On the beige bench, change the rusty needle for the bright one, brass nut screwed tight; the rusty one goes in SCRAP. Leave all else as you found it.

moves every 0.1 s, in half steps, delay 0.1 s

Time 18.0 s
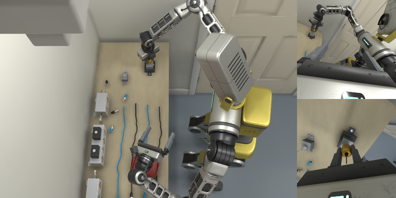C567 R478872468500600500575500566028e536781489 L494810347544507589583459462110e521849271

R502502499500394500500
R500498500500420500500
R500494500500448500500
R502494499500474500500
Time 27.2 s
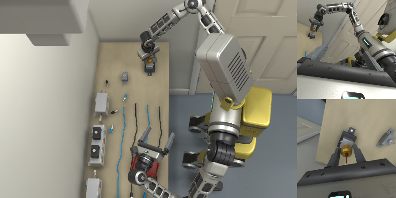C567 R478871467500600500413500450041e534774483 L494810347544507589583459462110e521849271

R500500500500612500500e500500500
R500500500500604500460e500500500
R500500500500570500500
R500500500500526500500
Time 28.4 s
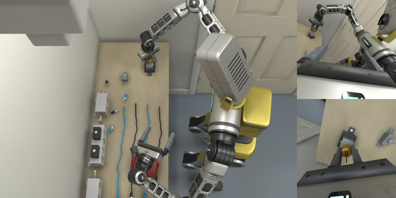C567 R478871468500600500425500434029e536778487 L494810347544507589583459462110e521849271

R500500500500390500500 L498508518497496502460
R500500500498388501500 L498516538493492507460
R500500500498388501500e500498500 L496528560490488510463
R500500500500388500500 L496538580487484512500
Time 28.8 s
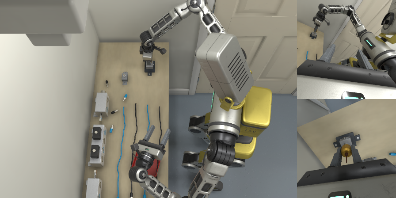C567 R478871468500600500499500400029e537782489 L494812351541510590585460466068e521849271

R500500500500388500500 L496542590483482515500
R500500500498388501500e500500500 L495544595483480517500
R500500500500388500500 L493546596483480517500
R500500500500388500500 L492546595483480517500
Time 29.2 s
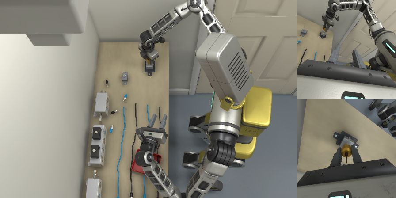C567 R478871468500600500574500432029e537781489 L493821370528525593592466481040e516849275

R500500500500390500500e499500498 L492544595482480516500e460510551
R500502500500388500500 L495544595483480515500e459512562
R500502500499388498500e499498498 L493544596485480516500e460512571
R500502500500388500500 L492544595483480517500e464514583
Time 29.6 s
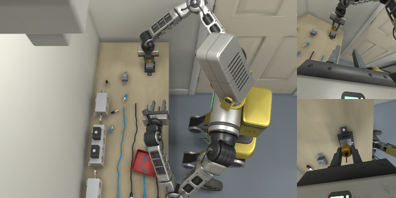C567 R478871468500600500600500509029e537781489 L491831391511539591597476498040e508851286

R500502500500388500500 L491544593482478516500
R500502500499388498500e500502500 L492544592482478516500
R502502499500388500500e496492495 L493542589483480515500
R500500500500394500500 L493538582485482513500
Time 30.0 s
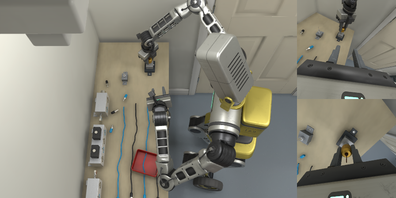C567 R478871468500600500559500580029e537782489 L490840411493551586598489515040e501854305

R500496500500420500500 L494530564488486511500
R500492500500450500500 L496520542491490509500
R499490498500476500500 L498510521
R500494500 L499504506498498501500
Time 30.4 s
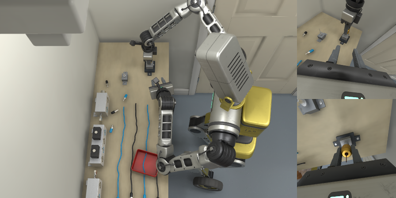C567 R478871468500600500503500600029e537781489 L489846425480557580597499525040e500855321

hold
hold
R500478500
R500454500
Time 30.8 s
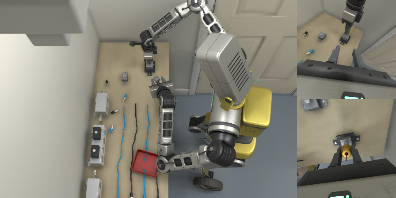C567 R478870468500600500500500600029e537781489 L489847426479557579597500526040e500855322

R500430500
R500416500
R496412505
R489416513500504500500 L500500503
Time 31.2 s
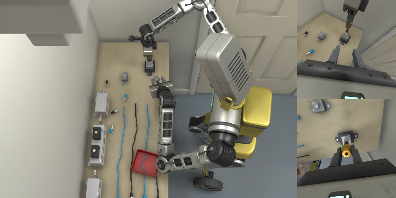C567 R478856468500600500500500600029e541776489 L489847426479557579597500526040e500855322

R476428532500518500500 L495506516
R462442553500532500500 L490512534
R455452564500536500500 L485520558
R457458563500534500500 L481524576
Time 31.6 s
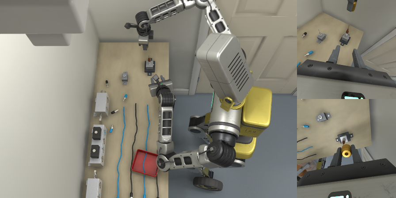C567 R473840474500600500513500599029e542771488 L488848430479557579597500526040e500855325

R466466549500526500500 L477528584
R476476532502518499500 L477530588
R487488517502510499500 L478528585500500500500
L480524578
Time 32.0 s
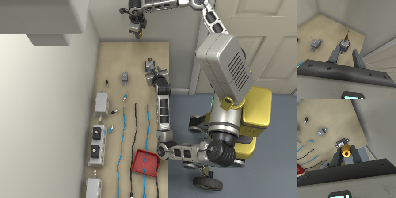C567 R465833485501600500533500595029e537771484 L483854448479557579597500526040e501852338

L485518561
L489512540e501482532
L494506519e495486514
L497502507
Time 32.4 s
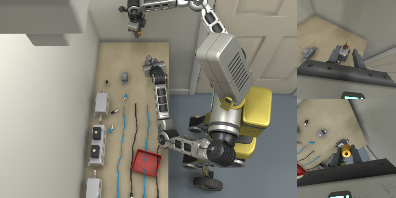C567 R465832486501600500534500594029e536771484 L480859461479558579597500526040e502848349

hold
hold
hold
L497506507500500500486
L495514516e495488511
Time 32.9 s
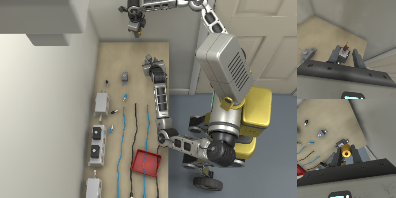C567 R465832486501600500534500594029e536771484 L479859462479557579597500526040e501847350

L492518526e491478514
L489520530e490474520
L492518526e494478519
L494512519e498484514
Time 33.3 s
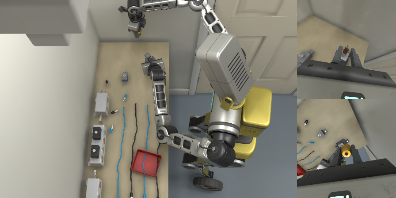C567 R465833486501600500534500594029e536771484 L477863467479557579597500526026e500843353

L497506510e497490507
hold
hold
hold
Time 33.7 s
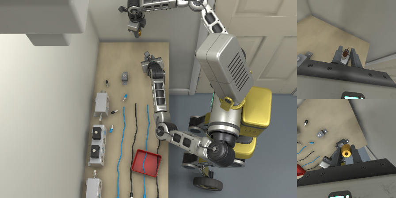C567 R465832486501600500534500594029e536771484 L477864470479557579597500526026e499841355

L500500500500500500474
hold
hold
hold
hold
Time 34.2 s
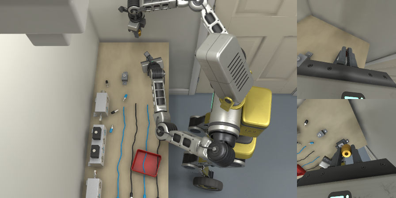C567 R465832486501600500534500594029e536771484 L477864470479557579597500526007e499841355

hold
L500480500
L500460497
L500448490
L500448476500498500500
